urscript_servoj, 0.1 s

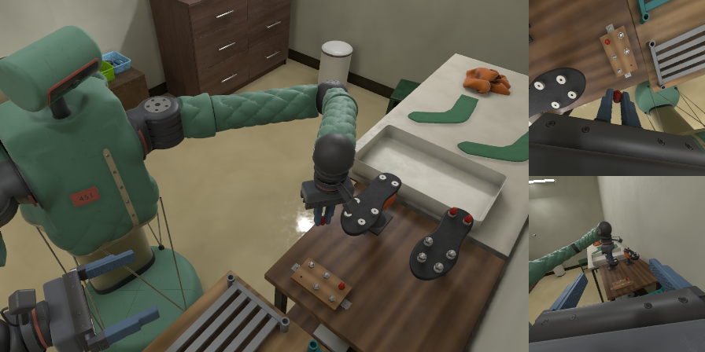R joints 52 35 -17 127 -81 60 -11, 621 -82 406, 17 98 -7, 98 -17 9, 110. L joints 89 66 -68 119 -80 108 26, 633 358 221, 1 0 -100, -48 -88 0, 15. Torso joints 491. Camera 969 -133 928, -54 48 -70, 66 75 1
servoj([0.9137, 0.6033, -0.2919, 2.2141, -1.4080, 1.0539, -0.1923]) # right
rq_move(0) # right
servoj([1.5510, 1.1520, -1.1824, 2.0850, -1.4005, 1.8856, 0.4527]) # left
rq_move(220) # left
set_torso([0.491])

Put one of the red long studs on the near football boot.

servoj([0.9245, 0.6022, -0.2927, 2.2098, -1.4067, 1.0564, -0.1863]) # right
servoj([1.5946, 1.2197, -1.2053, 2.0551, -1.3863, 1.8997, 0.8703]) # left
rq_move(241) # left
set_torso([0.485])
